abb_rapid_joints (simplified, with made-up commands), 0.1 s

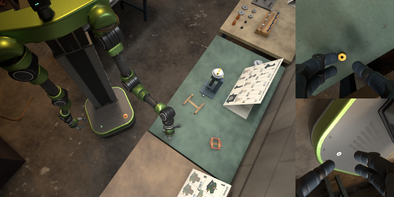R joints 101 -5 30 40 -41 95, 100 -253 403, -4 54 -84, -72 57 40, 29, tips 0 -24 145, 12 23 147, -12 23 146. L joints 19 13 92 21 -70 148, 587 360 791, 0 -1 -100, 98 -19 0, 22, tips 0 20 145, 12 -19 146, -12 -19 147. Torso joints 580. Base. Camera 788 142 2042, -37 15 -92, 41 91 -2
T_ROB_R: MoveAbsJ [101.5,-5.3,30.5,39.6,-40.7,95.2], v10, fine, tool0;
T_ROB_R: g_MoveTo 29.4;
T_ROB_R: Set_thumb [0.0,-23.8,144.8];
T_ROB_R: Set_index [11.5,22.7,146.5];
T_ROB_R: Set_middle [-11.5,22.5,146.3];
T_ROB_L: MoveAbsJ [19.5,13.0,91.6,20.7,-69.9,148.4], v10, fine, tool0;
T_ROB_L: g_MoveTo 21.7;
T_ROB_L: Set_thumb [0.0,20.2,145.5];
T_ROB_L: Set_index [11.5,-18.5,146.1];
T_ROB_L: Set_middle [-11.5,-18.7,146.6];
Set_torso [579.6];
Set_base [0.0,0.0,0.0];

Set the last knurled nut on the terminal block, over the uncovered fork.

T_ROB_R: g_MoveTo 28.9;
T_ROB_R: Set_index [11.5,22.8,146.5];
T_ROB_R: Set_middle [-11.5,22.6,146.2];
T_ROB_L: MoveAbsJ [19.3,12.4,90.2,20.6,-67.7,147.6], v60, fine, tool0;
T_ROB_L: g_MoveTo 21.8;
T_ROB_L: Set_thumb [0.0,20.3,145.4];
T_ROB_L: Set_index [11.5,-18.8,146.2];
T_ROB_L: Set_middle [-11.5,-18.3,146.5];
